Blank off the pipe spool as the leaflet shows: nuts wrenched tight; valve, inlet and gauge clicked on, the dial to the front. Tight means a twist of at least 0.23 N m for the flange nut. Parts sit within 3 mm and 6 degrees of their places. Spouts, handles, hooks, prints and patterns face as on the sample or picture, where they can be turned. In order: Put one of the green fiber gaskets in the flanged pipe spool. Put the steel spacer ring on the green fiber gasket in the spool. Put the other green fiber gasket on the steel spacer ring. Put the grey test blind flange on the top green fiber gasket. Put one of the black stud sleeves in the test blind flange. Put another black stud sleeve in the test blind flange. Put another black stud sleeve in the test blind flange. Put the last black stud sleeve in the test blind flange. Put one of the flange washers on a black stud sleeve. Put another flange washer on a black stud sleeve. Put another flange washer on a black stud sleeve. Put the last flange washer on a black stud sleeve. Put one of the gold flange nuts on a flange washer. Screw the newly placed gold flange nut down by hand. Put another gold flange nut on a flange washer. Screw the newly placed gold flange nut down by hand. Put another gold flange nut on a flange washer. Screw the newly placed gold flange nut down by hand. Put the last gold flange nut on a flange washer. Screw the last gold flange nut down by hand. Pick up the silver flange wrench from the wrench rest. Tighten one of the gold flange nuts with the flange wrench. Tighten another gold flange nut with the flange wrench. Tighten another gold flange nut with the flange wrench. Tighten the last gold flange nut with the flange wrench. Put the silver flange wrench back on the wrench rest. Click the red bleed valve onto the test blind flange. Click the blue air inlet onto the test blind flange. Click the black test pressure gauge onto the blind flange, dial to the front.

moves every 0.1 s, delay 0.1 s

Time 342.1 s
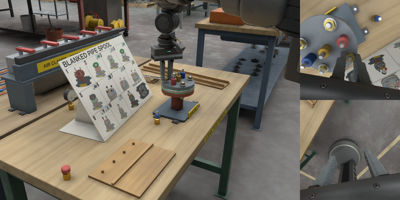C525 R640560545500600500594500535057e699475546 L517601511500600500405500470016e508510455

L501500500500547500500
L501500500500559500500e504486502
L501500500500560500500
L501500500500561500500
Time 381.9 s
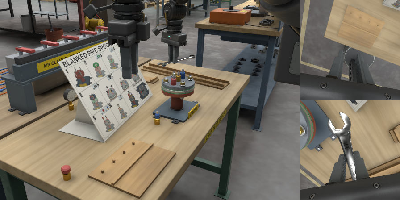C525 R527598555500600500434500575017e580499564 L491560409500600500535500594024e497474350

R502498494499465500500
R501499494499467499500e499500499
R502501495500471499500e499504500
R501508498500481500500
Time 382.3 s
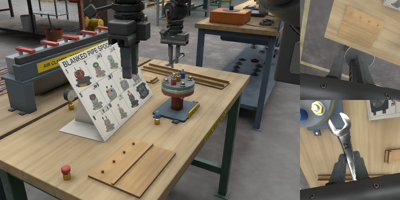C525 R528598552501600500406501535017e580498564 L491560409500600500535500594024e497474350

R500513498500491500500
R501511495500497500500
R501504490
R501500486
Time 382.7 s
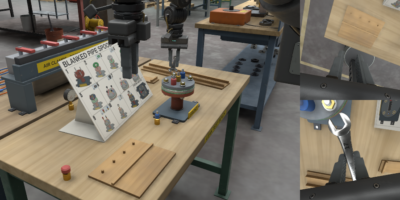C525 R528602551501600500401501517017e579501564 L491560409500600500535500594024e497474350

R501499485
R501499490
R502500495
hold
